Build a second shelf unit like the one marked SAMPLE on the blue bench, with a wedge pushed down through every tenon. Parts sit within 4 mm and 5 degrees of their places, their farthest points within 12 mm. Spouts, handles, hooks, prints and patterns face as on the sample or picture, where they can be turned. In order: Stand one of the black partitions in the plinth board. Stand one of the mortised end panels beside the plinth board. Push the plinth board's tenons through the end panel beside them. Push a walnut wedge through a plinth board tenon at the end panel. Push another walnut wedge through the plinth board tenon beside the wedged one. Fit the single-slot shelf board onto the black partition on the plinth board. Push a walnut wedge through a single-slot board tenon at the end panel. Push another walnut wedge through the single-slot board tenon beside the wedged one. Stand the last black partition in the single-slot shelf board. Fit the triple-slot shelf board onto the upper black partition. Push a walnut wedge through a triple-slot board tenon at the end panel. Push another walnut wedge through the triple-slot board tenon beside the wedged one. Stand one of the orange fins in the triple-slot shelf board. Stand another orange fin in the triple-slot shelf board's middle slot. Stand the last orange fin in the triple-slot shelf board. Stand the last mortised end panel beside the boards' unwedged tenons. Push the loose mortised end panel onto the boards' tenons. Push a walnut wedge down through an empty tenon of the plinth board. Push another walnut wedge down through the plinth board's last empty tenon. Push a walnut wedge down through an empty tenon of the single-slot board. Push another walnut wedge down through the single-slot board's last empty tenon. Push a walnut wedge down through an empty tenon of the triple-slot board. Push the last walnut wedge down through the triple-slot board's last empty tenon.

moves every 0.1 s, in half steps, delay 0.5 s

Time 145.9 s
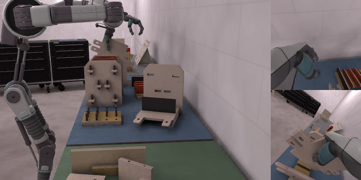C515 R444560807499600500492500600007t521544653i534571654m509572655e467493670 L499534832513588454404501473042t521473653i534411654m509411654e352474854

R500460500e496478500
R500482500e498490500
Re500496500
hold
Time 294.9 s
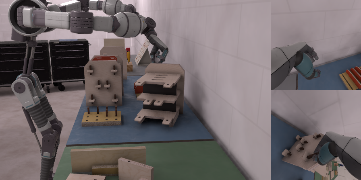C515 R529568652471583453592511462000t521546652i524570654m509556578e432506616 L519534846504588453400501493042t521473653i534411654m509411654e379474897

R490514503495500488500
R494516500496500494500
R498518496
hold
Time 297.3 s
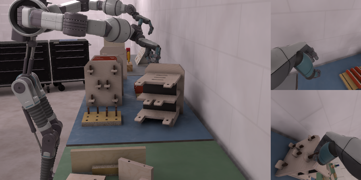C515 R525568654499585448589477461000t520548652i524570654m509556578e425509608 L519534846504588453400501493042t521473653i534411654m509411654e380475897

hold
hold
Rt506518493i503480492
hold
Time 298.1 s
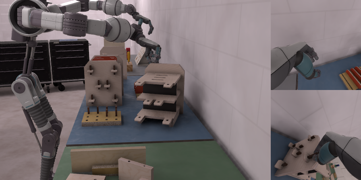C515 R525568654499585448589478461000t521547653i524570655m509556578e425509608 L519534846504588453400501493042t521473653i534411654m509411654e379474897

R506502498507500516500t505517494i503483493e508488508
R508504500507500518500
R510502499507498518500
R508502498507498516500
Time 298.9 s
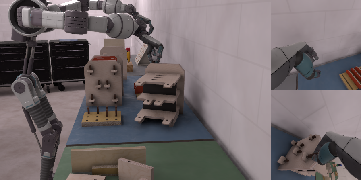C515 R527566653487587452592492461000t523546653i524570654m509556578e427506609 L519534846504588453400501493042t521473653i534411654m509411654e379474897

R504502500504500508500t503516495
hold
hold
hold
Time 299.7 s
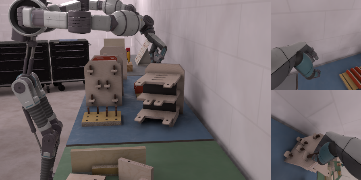C515 R528566653473587459592510462000t523546653i524570654m509556578e430506613 L519534846504588453400501493042t521473653i534411654m509411654e379474897

R506506498505482520500
R504506498503488514500
R502506498
R504506498
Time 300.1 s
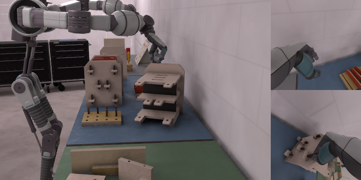C515 R528566653471586458593514465000t523546653i524570654m509556578e430506613 L519534846504588453400501493042t521473653i534411654m509411654e379474897

R506504496
R506502498498500496500
R502502500497500490500
R494502504495500482500
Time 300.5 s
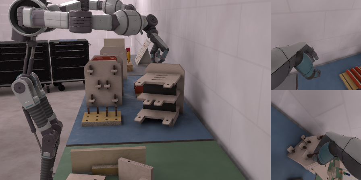C515 R529568653465583457593526474000t523546653i524570654m509556578e431505614 L519534846504588453400501493042t521473653i534411654m509411654e379474897

R486502503493500476500e479498475
R482502505491500474500e477498473
R480504505491500474500e479502475
R482508505493500476500
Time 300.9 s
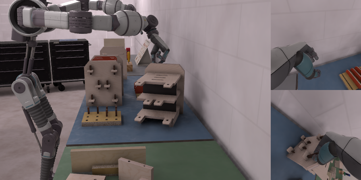C515 R530568652467584457594524474000t522546653i524570654m509556578e431506615 L519534846504588453400501493042t521473653i534411654m509411654e379474897

R484512503493500480500
R490516501495500486500
R494518498
R498512496
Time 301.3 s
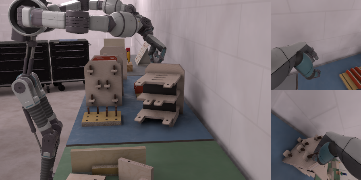C515 R528568653481586452596507473000t522546653i524570654m509556578e428506610 L519534846504588453400501493042t521473653i534411654m509411654e379474897

R498508496
R500506496
hold
hold
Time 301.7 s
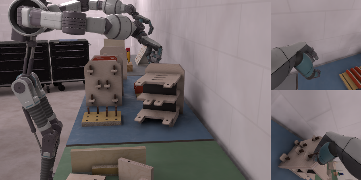C515 R525568654492585449596493474000t522546653i524570654m509556578e425507607 L518534846504588453400501493042t521473653i534411654m509411654e380474897

hold
hold
R498506494
R498504494t503513496i502487496
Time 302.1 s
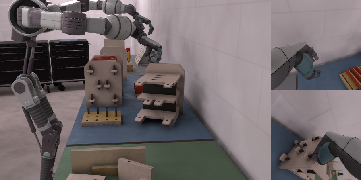C515 R525568654492585449596493474000t522546653i524570654m509556578e425507607 L519535846504588453400500493042t521473653i534411654m509411654e380474897

R500504494t501504499i501496499
Rt500499500i500501500
hold
Rt500499500
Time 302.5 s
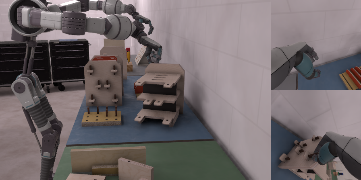C515 R525568654492585449596493474000t522546653i524570654m509556578e424507607 L519534846504588453400501493042t521473653i534411654m509411654e379474897

Rt500499500i500501500
Rt500498500i500502500
Rt500498500
Rt499497500
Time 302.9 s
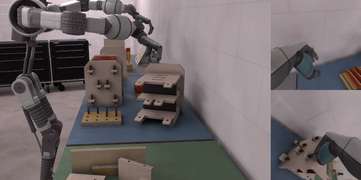C515 R525568654492585449596493474000t522545653i524571655m509556578e424507606 L519534846504588453400501493042t521473653i534411654m509411654e379474897

hold
Ri500499500
hold
Rt498498500
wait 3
R500482500
R500466500m500498515
R500456500500504498500t499503501i500496501
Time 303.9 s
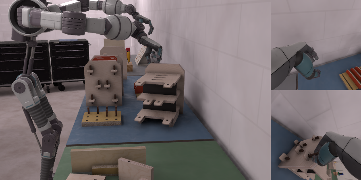C515 R525569653492585449596493473002t523542653i524573655m509556578e424507606 L519534846504588453400501493042t521473653i534411654m509411654e379474897

R500466500500506496500e504482502
R500480502500510494500t500504500i500495500
R500494502498512492500t500506500i501494499
R500502502498510494500
R500502502498506494500t500505500
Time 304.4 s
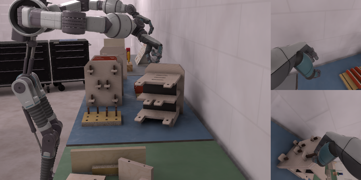C515 R525564653492585449596493473001t522541653i524573655m509554586e424506606 L519534846504588453400501493042t521473653i534411654m509411654e379474897

Rt500502499
R498502500t500507498i501492498m500500498
Rt500504499i500495499m500499496
Rt500503499
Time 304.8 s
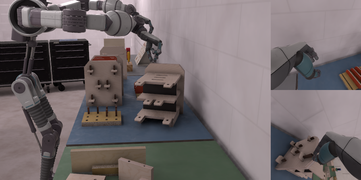C515 R525561654492586449593488466000t522547654i525566655m509554593e425504607 L519534846504588453400500493042t521473653i534411654m509411654e379475897

R500508500t500504499m500500496
R500514498t500504499i500498499m500501498
R498518496t500504499i500499500m500501500
R496516492500502500500t500503499i500501500m500500502
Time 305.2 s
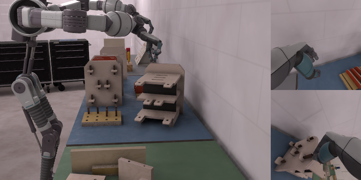C515 R525561654493586449593487465000t521549653i525565655m509554592e425505607 L519534846504588453400501493042t521473653i534411654m509411654e379474897

R495522490t500504499i500501500m500500503
R495528490t500506499i500498500
R496530492t501507498
R496532492t501509498i501496499
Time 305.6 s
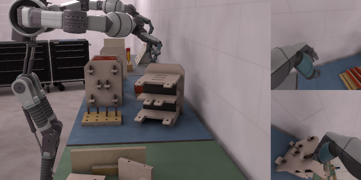C515 R525562653493586449593487465000t521547654i525563655m509554588e425505607 L519534846504588453400501493042t521473653i534411654m509411654e379474897

R498530492500500504500t502518494i503483494m500500496
Rt502518494i503481493
Rt502514495i503482493m500500496
Rt501509497i502488496m500500496
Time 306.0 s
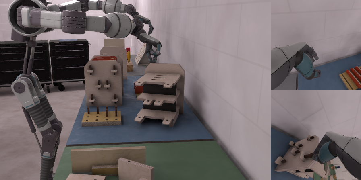C515 R525563653494586449592486464000t521548654i525565655m509554591e425506607 L518534846504588453400501493042t521473653i534411654m509411654e379474897

Rt501506498i501491497
Rm500500499
Rm500500501
R499528490m500500502
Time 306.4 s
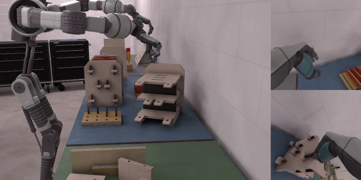C515 R525564653494586449592485465000t521551653i525565655m509554587e425507607 L518535846504588453400500493042t521473653i534411654m509411654e380475897

R498532492
R498538492
R498544492
R499548490
R499552488
R499554486
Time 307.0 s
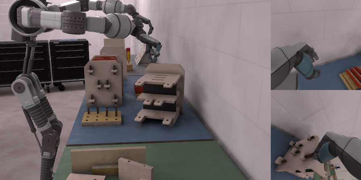C515 R525564653494586449592485465000t520550653i525565655m509554586e425507607 L518534846504588453400501493042t521473653i534411654m509411654e380475897

R501558484m500500501
R501560484
Rt503507498i501494498
Ri501493498
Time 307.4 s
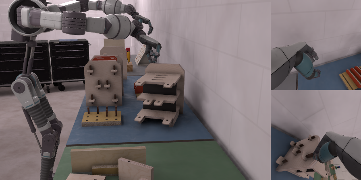C515 R524565654494585448592485465000t519550653i525565655m509554586e425508607 L518534847504588453400501493042t521473653i534411654m509411654e380475897

Ri502490497
hold
hold
hold
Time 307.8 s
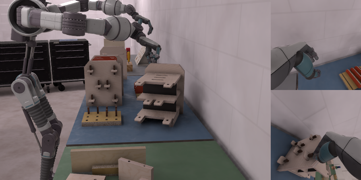C515 R524569654494585448592485464000t521550653i525566655m509554587e425509608 L518535847504588453400500493042t521473653i534411654m509411654e380475897

R498514494e498494498
R500500502t500502499i501495498m500500501e504488502
R505488518t500494500i499508501m500500504
R506482534502504502500t499489500i498511500m500500506
